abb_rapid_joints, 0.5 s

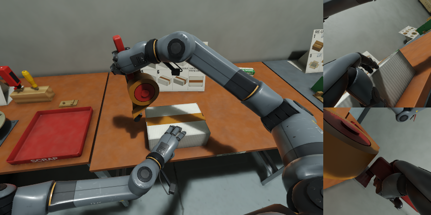R joints 48 51 -30 102 -89 42 67, 612 1 1203, 91 37 -20, -41 88 -23, 0, tips 30 72 98, 26 75 122, 6 31 74, -11 23 74. L joints 44 34 -93 107 -48 -45 105, 420 -159 903, 44 -47 -76, -54 54 -64, 89, tips 17 6 124, 28 -99 125, 6 -100 125, -17 -99 121. Torso joints 687. Base. Head -14 46. Camera 126 -19 1444, 68 -17 -72, -25 -97 0
T_ROB_R: MoveAbsJ [48.4,50.5,-30.5,101.7,-89.0,41.8,67.1], vmax, fine, tool0;
T_ROB_R: g_MoveTo 0.0;
T_ROB_R: Set_thumb [30.2,72.4,98.0];
T_ROB_R: Set_index [26.2,75.4,122.2];
T_ROB_R: Set_middle [5.6,30.8,74.1];
T_ROB_R: Set_ring [-11.4,23.2,73.8];
T_ROB_L: MoveAbsJ [44.3,33.9,-92.7,106.8,-47.6,-44.9,104.8], vmax, fine, tool0;
T_ROB_L: g_MoveTo 88.6;
T_ROB_L: Set_thumb [16.7,5.8,123.6];
T_ROB_L: Set_index [28.4,-99.2,125.2];
T_ROB_L: Set_middle [5.6,-99.5,124.9];
T_ROB_L: Set_ring [-17.2,-98.8,121.2];
Set_torso [687.5];
Set_base [0.0,0.0,0.0];
Set_head [-14.3,45.8];

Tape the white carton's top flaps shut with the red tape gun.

T_ROB_R: MoveAbsJ [31.9,41.5,-19.0,98.5,-68.1,42.0,47.3], vmax, fine, tool0;
T_ROB_R: Set_thumb [32.7,91.4,75.4];
T_ROB_R: Set_index [25.1,66.1,120.9];
T_ROB_R: Set_middle [5.6,32.3,71.0];
T_ROB_R: Set_ring [-11.4,22.4,72.1];
T_ROB_L: MoveAbsJ [44.7,33.7,-93.0,106.3,-45.2,-44.9,103.8], vmax, fine, tool0;
T_ROB_L: g_MoveTo 73.5;
T_ROB_L: Set_thumb [16.9,5.8,123.6];
T_ROB_L: Set_index [27.4,-94.3,125.3];
T_ROB_L: Set_middle [5.6,-92.6,124.9];
T_ROB_L: Set_ring [-17.5,-99.1,120.7];
